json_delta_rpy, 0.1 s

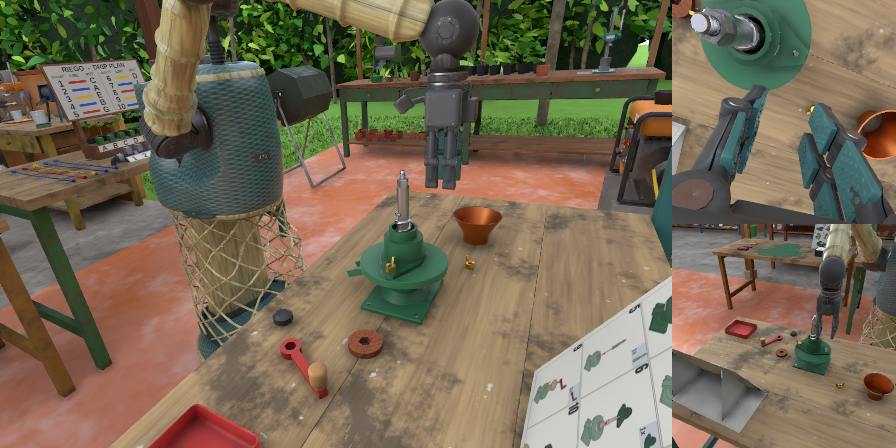R 898 -120 235, 0 0 -100, -28 96 0, 40. Base. Camera 1207 -729 453, -63 66 -41, 74 66 -8

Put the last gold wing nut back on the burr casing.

{"arm": {"position": {"x": 2.3, "y": 14.2, "z": -23.9}, "rotation": {"roll": 0.2, "pitch": 0.0, "yaw": -8.4}}}
